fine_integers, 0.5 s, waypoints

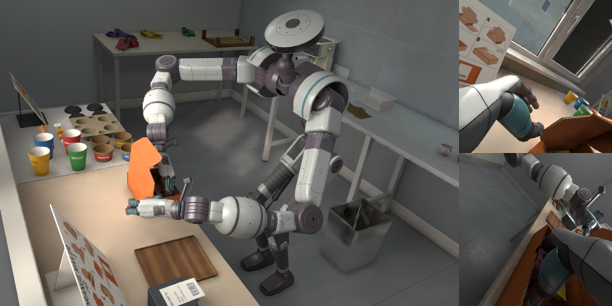R 700 -11 769, 24 2 -97, 0 100 2, 119, tips 20 -12 152, 29 129 154, 5 128 155. L 846 144 869, 0 -91 -42, -100 0 0, 34, tips 21 -31 153, 30 -85 154, 6 -85 154. Base. Camera 1297 1310 1784, -50 -72 -48, -85 52 11
70009,-1096,76929,19,29003,226,11900,2040,-1228,15210,2854,12856,15369,539,12833,15450,84646,14373,86851,15165,-15265,9722,3412,2113,-3089,15334,2956,-8546,15416,586,-8538,15396,0,0,0

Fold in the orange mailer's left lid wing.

70072,-1215,76014,34,28968,17,11900,2297,-1188,15254,3130,12807,15396,544,12847,15450,84931,14519,86648,15167,-15253,9712,3469,2141,-3084,15341,2953,-8551,15413,585,-8542,15380,-8,6,6
